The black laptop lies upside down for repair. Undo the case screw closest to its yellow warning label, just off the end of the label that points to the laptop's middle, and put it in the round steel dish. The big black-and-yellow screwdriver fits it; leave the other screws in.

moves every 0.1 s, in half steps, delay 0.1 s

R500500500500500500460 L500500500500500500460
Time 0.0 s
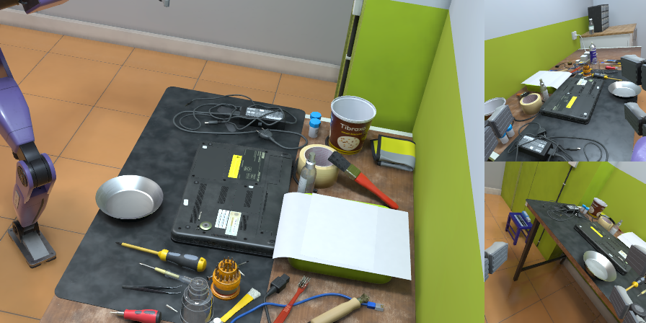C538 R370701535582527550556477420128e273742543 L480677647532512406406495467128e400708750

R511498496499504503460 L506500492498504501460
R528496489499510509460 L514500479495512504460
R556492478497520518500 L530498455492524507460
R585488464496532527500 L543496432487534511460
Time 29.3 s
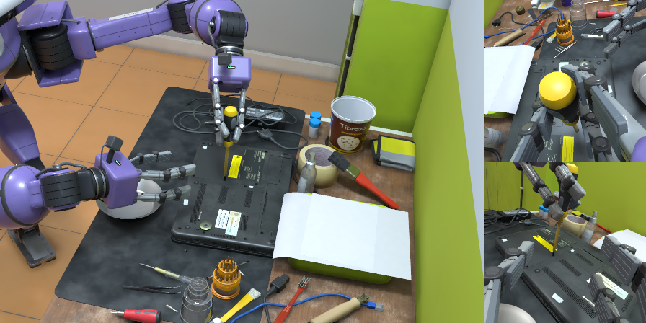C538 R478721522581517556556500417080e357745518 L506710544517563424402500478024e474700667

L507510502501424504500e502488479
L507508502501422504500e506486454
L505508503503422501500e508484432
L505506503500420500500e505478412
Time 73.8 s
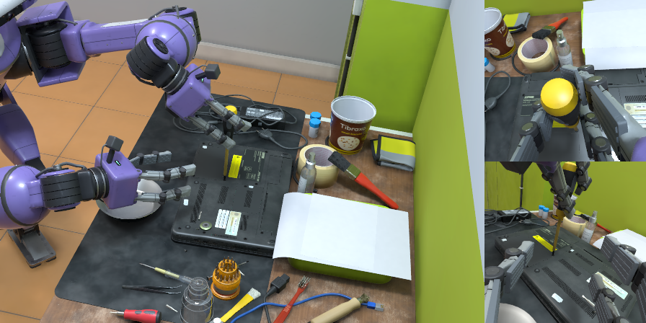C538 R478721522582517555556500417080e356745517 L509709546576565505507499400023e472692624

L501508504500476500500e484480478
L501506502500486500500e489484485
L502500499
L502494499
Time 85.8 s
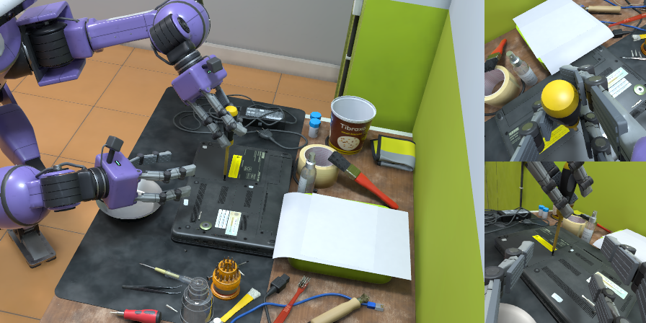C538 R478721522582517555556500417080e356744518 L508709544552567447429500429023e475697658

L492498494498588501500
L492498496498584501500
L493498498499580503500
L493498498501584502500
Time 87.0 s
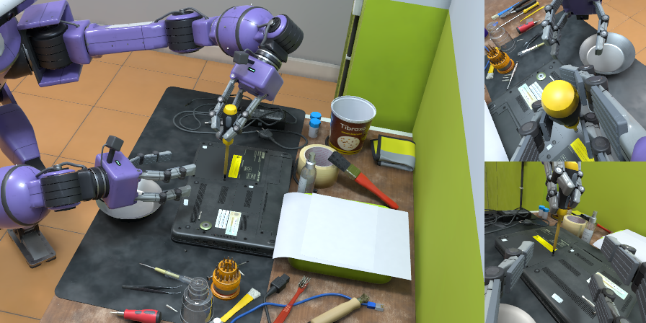C538 R478721522582517555556500417080e356744518 L504708544454566441421499561023e476699635

L500508500
hold
hold
L502508499501496502500
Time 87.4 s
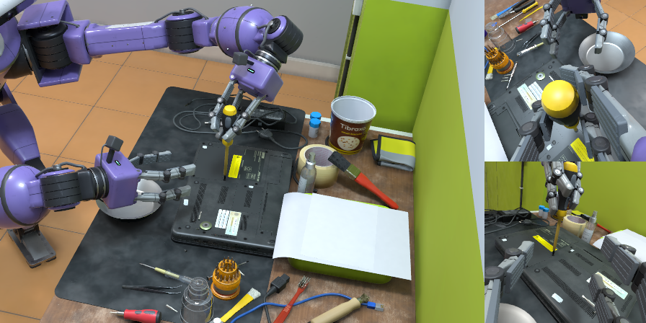C538 R478721522582517555556500417080e356744518 L503709544454566441421500561023e476699635

L504508499501490504500
L506508498501480504500
L505510496501470502500
L506510498500460500500
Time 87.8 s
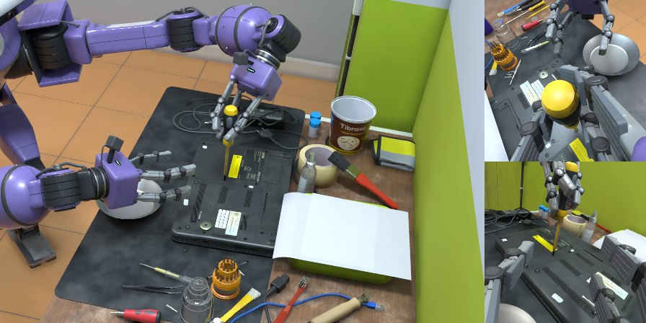C538 R478721522581517555556500417080e356744518 L504709544458566437416499555023e476699640

L506510498501450502500
L508510498501440502500
L508510499503432501500
L509510501503426501500
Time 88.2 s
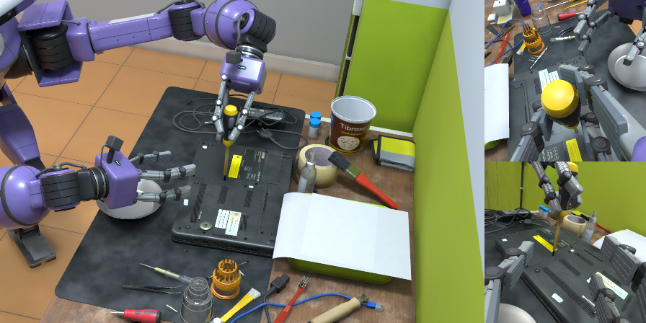C538 R478721522581517555556500417080e356744518 L505709543490565425401499513023e475700661

L509512501503422501500
L509512501503420503500
L509512503501420504500
L509510503501420502500e504484453
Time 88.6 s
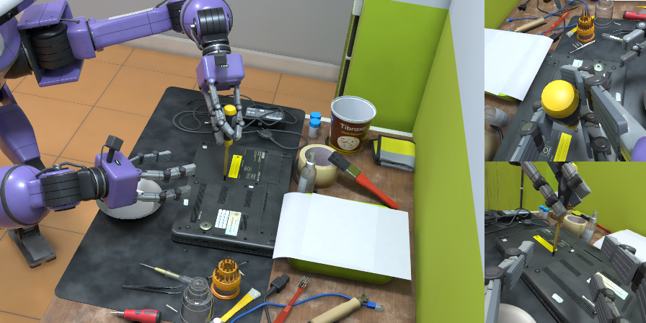C538 R478721522581517556556500417080e357744518 L507709544533565432411499455023e475699662

L508510504501420502500e504480434
L508510504501420502500e502480415
L506510506501420502500e498480402
L504510507500420500500
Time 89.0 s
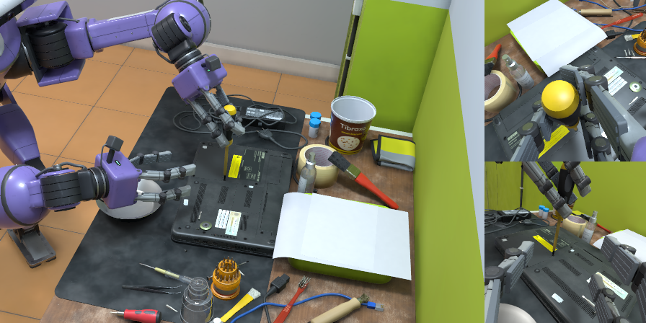C538 R478721522581517555556500417080e357745518 L508709545566565462452498412023e475694645

L504510507500424500500
L502508506502434499500
L502508506502444499500
L502508506500454500500e480490439
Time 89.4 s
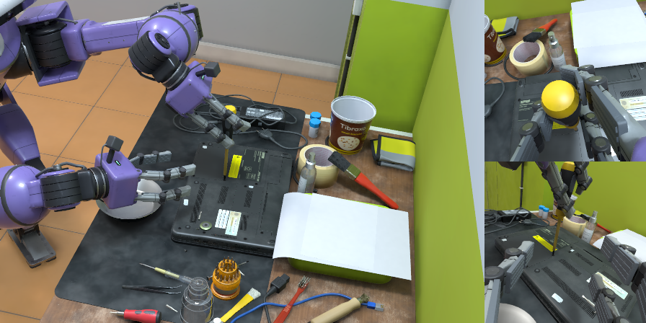C538 R478721522582517555556500417080e356744518 L508709546576565501503498400023e471692624

L501510504500464500500e482488457
L501510502502476499500e486490469
L503508501500486500500e490488482
L503502501e494488494
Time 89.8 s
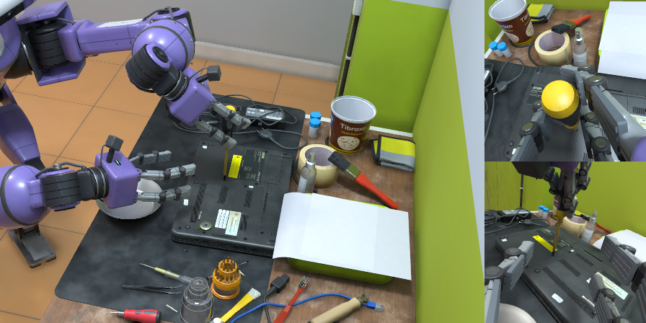C538 R478720522582517555556500417080e356744518 L508709547574565518525498403023e469689618

L503496501e497492497
L502494499500506500500e502496512
L501496497500518500500
L501498497500534500500
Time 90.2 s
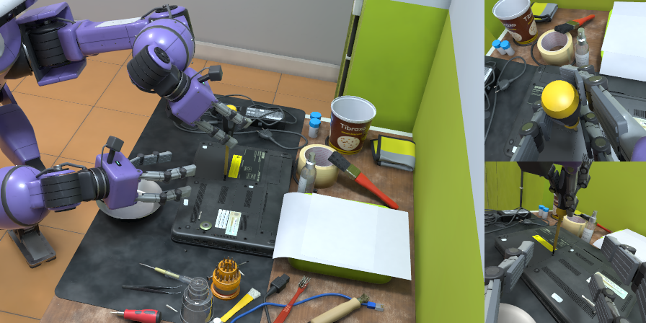C538 R478721522581517555556500417080e356744518 L509708547573566518526498403023e468687618

L501500496500550500500
L500500494501568502500
L499502492501584502500e528534613
L497502490499598503500e524548627
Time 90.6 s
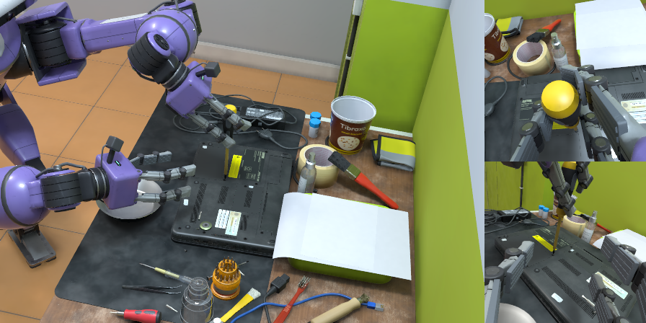C538 R478721522581517555556500417080e356744518 L509708546575565490488499401023e472690633

L495500491499604503500
L494498494498600501500
L492498494498592501500
L492498496498586501500
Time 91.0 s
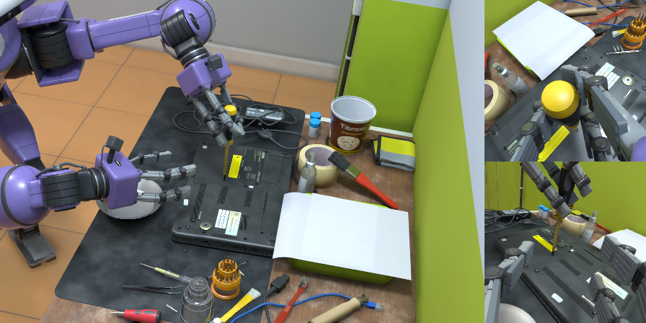C538 R478721522582517555556500417080e356744517 L507709544548566442423499436023e475698658

L495498497498584501500
L495496497498582501500
L493498498501584502500
L491500499500586500500e510500415
